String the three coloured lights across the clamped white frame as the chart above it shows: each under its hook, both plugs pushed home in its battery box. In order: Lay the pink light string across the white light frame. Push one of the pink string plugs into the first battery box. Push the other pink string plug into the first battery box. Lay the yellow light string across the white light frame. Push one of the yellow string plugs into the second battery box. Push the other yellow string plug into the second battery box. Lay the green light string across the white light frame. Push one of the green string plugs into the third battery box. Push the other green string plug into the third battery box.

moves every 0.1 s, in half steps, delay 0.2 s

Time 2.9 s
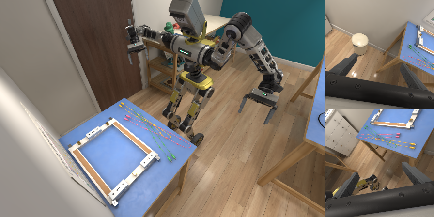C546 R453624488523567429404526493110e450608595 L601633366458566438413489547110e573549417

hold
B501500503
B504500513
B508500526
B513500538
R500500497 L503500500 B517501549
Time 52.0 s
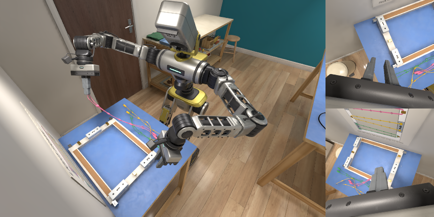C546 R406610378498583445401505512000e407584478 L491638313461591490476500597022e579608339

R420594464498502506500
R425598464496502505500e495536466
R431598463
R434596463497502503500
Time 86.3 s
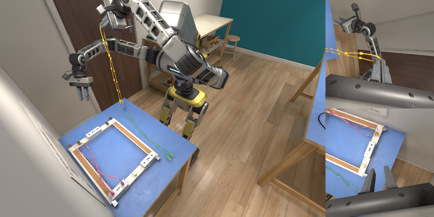C546 R383638403497591459400501509023e406594494 L429550426425553540473421554001e519565375

hold
hold
hold
hold
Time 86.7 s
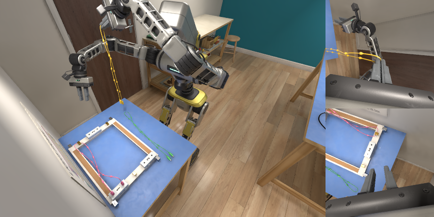C546 R383638403497591459400501509023e406594494 L429550426425553540473421554001e519565375

L500502500498500499500
L497504500497500497500
L494508498495500496500
L493510496493500496500
L493512496491500495500
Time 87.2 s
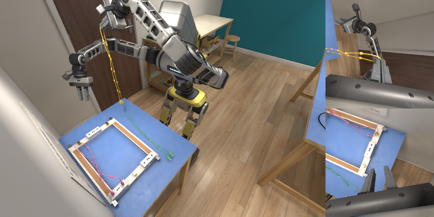C546 R383638403497591459400501509023e406594494 L428550426426555539472422555001e518565375

L491512498491500495500
L491512498491500495500
L491512498490500494500
L491512498490500494500
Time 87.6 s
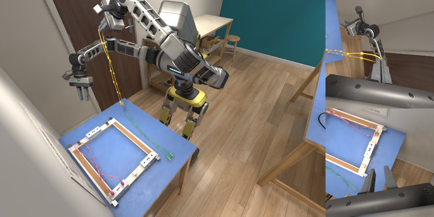C546 R383638403497591459400501509023e406594494 L426553425428560536469426560001e517564378

L491512498491500495500
L491512495491500495500
L491514495491500495500
L491516498491500495500
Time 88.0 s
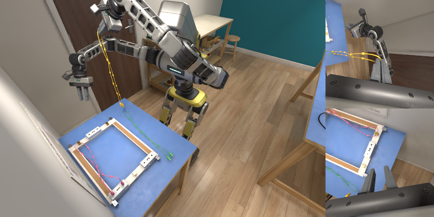C546 R383638403497591459400501509023e406594494 L425556424431565532466432565001e515563382

L494518495491500495500
L498532493493500496500
L504546490494500498500
L516558479495500496500
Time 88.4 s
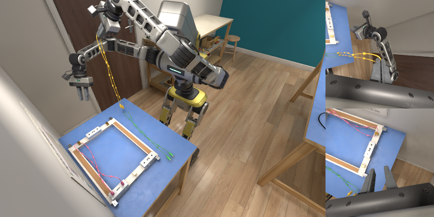C546 R383638403497591459400501509023e406594494 L423559423434570527464438569001e514563385

L526560470494500495500
L538554456491500495500
L546546445491500495500
L553540427490498494500
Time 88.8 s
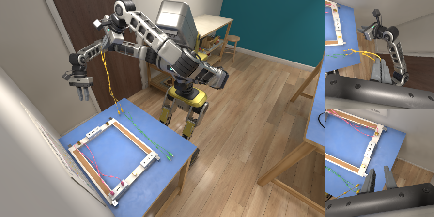C546 R383638403497591459400501509023e406594494 L427572418435573524462442572001e516567376

L559536411487498491500
L563534401485500490500
L561536394484500488500
L556544390482498490500
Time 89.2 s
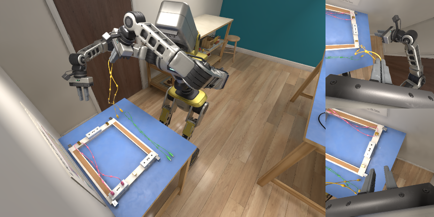C546 R383638403497591459400501509023e406594494 L439580401439577517459451576001e526571362

L551552390482498490500
L545558391485500490500
L543562394485500490500
L538568395485498492500
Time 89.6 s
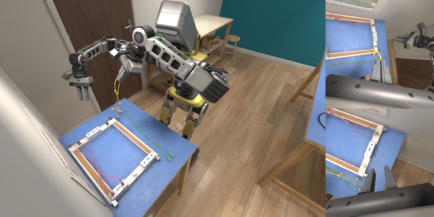C546 R383638403497591459400501509023e406594494 L450590378444583506455464581001e539577351

L536574398485498492500
L529580400487498491500
L525586405487498491500
L522590408488498492500
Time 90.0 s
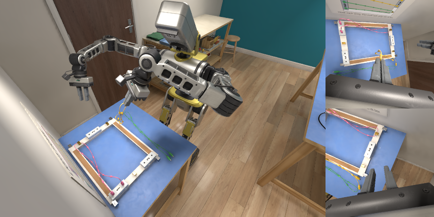C546 R383638403497591459400501509023e406594494 L458605355449586497452475584001e550586343

L521592412488500492500
L518596415488500495500
L515600420488498495500
L512600425490498494500
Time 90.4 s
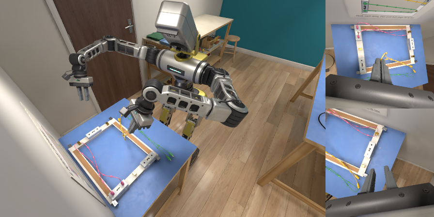C546 R383638403497591459400501509023e406594494 L463625336454588489451485586001e557595339

L511598430491500495500
L508592433490500496500
L507586437490498496500
L505580449493498496500
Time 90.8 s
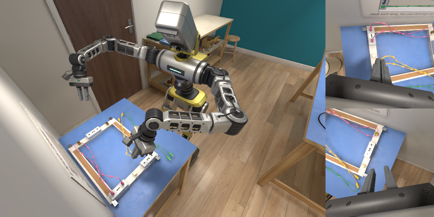C546 R383638403497591459400501509023e406594494 L466647320458589482450493586001e560605338

L505574461495500496500
L504566474497500497500
L503556484e499516502
L502540491
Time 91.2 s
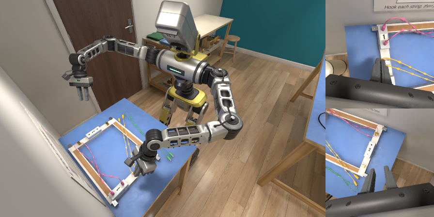C546 R383638403497591459400501509023e406594494 L467664309461589478450499586001e559613338

L501526496
L500514497
hold
hold
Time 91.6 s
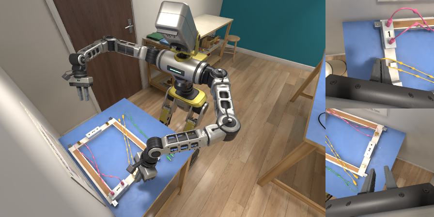C546 R383638403497591459400501509023e406594494 L467672308461589477449499586001e558616338

hold
hold
hold
hold
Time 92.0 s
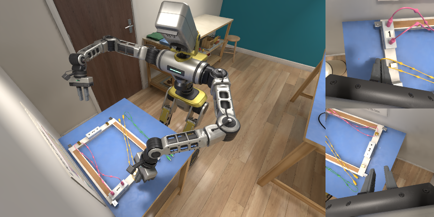C546 R383638403497591459400501509023e406594494 L467672307461589477449499586001e558616338

hold
hold
hold
hold
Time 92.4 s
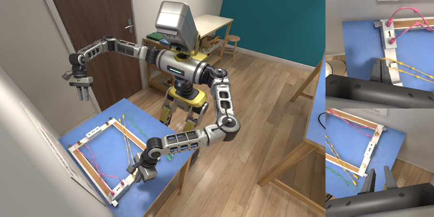C546 R383638403497591459400501509023e406594494 L467672308461589477449499586001e558616338

hold
hold
hold
hold
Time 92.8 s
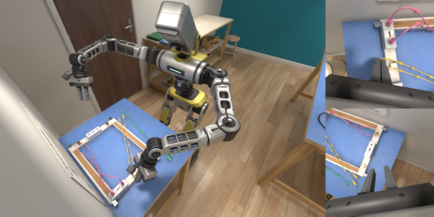C546 R383638403497591459400501509023e406594494 L467672308461589477449499586001e558616338

hold
hold
hold
hold
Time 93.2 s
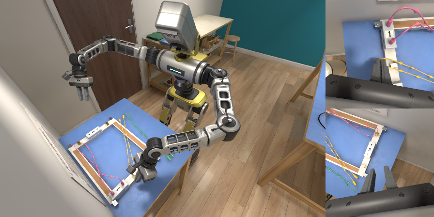C546 R383638403497591459400501509023e406594494 L467672307461589477449499586001e558616338

hold
hold
hold
hold
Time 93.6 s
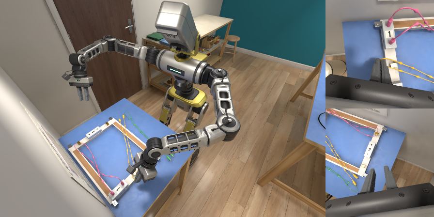C546 R383638403497591459400501509023e406594494 L467672307461589477449499586001e558616338

hold
hold
hold
hold
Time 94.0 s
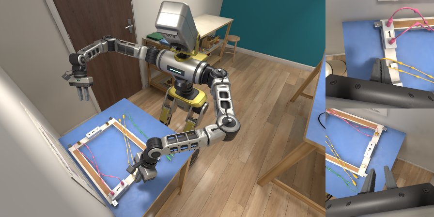C546 R383638403497591459400501509023e406594494 L467672307461589477449499586001e558616338

hold
hold
hold
hold
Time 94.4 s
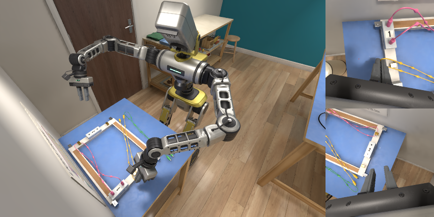C546 R383638403497591459400501509023e406594494 L467672308461589477449499586001e558616338

hold
hold
hold
hold
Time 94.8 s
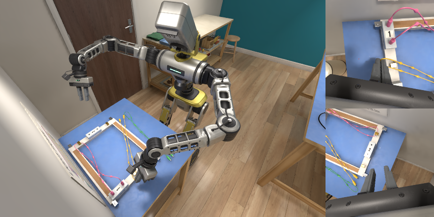C546 R383638403497591459400501509023e406594494 L467672308461589477449499586001e558616338

hold
hold
hold
hold
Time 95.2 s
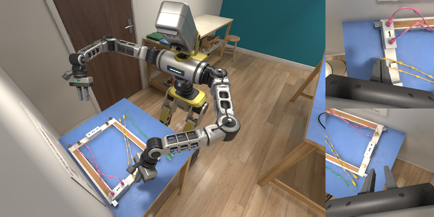C546 R383638403497591459400501509023e406594494 L467672308461589477449499586001e558616338

hold
hold
hold
hold
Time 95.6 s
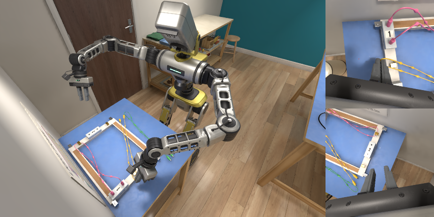C546 R383638403497591459400501509023e406594494 L467672308461589477449499586001e558616338

hold
hold
hold
hold
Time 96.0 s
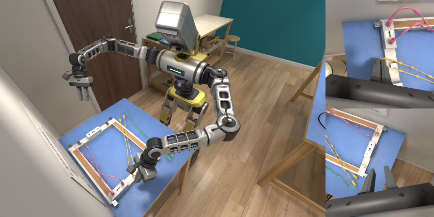C546 R383638403497591459400501509023e406594494 L467672307461589477449499586001e558616338

hold
hold
hold
hold
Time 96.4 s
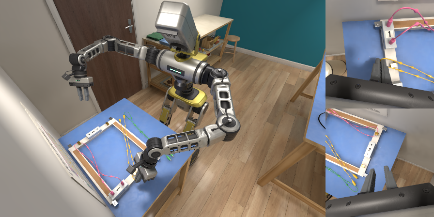C546 R383638403497591459400501509023e406594494 L467672308461589477449499586001e558616338

hold
hold
hold
hold
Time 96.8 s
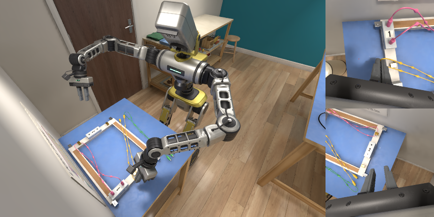C546 R383638403497591459400501509023e406594494 L467672308461589477449499586001e558616338

hold
hold
hold
hold
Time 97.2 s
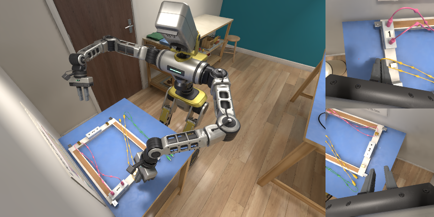C546 R383638403497591459400501509023e406594494 L467672308461589477449499586001e558616338

hold
hold
hold
hold
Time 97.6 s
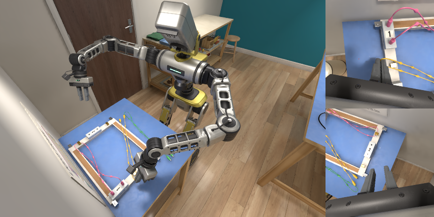C546 R383638403497591459400501509023e406594494 L467672308461589477449499586001e558616338

hold
hold
hold
hold
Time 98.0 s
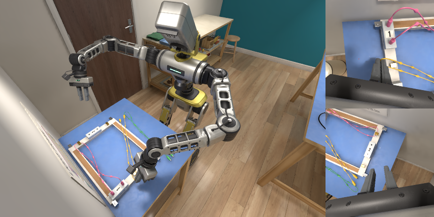C546 R383638403497591459400501509023e406594494 L467672308461589477449499586001e558616338

hold
hold
hold
hold
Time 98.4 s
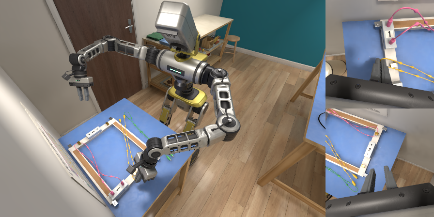C546 R383638403497591459400501509023e406594494 L467672307461589477449499586001e558616338

hold
hold
hold
hold
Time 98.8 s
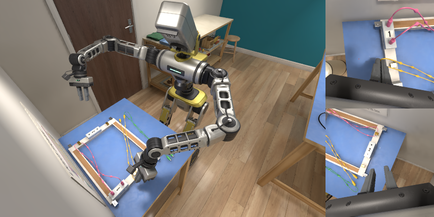C546 R383638403497591459400501509023e406594494 L467672308461589477449499586001e558616338

hold
hold
hold
hold
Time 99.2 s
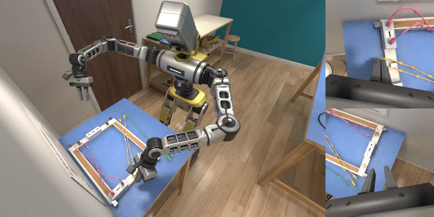C546 R383638403497591459400501509023e406594494 L467672307461589477449499586001e558616338

hold
hold
hold
hold
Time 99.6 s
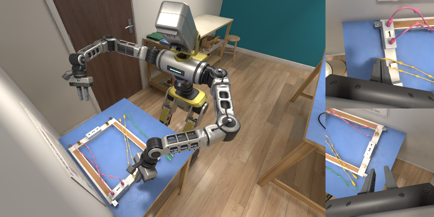C546 R383638403497591459400501509023e406594494 L467672307461589477449499586001e558616338

R511506499506496502500 L506504505
R525512498514490505500 L511510512
R545522497526482507500 L511522509
R561532497536474510500 L506532505
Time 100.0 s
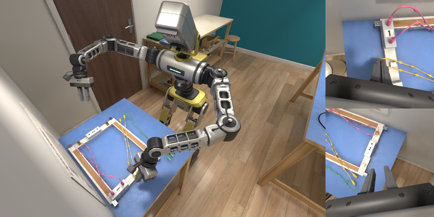C546 R385639403497592462400499507023e406594494 L468672308461589477449500586001e559616338

R572544497543468511500 L499528502500498500500
R581552496546466511497 L493516499499494502500
R581558496548466512500e508478406 L481506497498484499500
R578562496545468513500e515484398 L473502495498476499500
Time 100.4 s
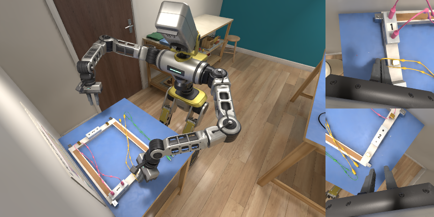C546 R399647402495599488401493486022e405590483 L468678309461589477448499586001e560619338

R573566495543468511500 L469500496500470500500
R569568497543470511500 L470502501500466500500
R563564494539472510500 L472500510500470500500
R555560495533476508500 L474498520500478500500
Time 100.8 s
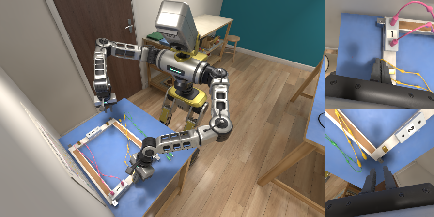C546 R415661401485597519409493460020e408588462 L463678309466589470433500574001e553619340

R540544497524482505500 L479498521498488499500
R525528498514490505500 L483500517
R511514499506496502500 L489500509
L496500505
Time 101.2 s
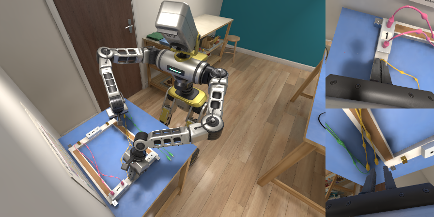C546 R425672400475589537417499445020e415593442 L458678312471589465424501564001e545619341

hold
hold
hold
hold
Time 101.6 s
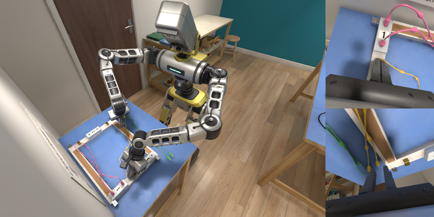C546 R426673400474589538417499444020e416594440 L457678313471589465424501564001e543619342

hold
hold
hold
hold
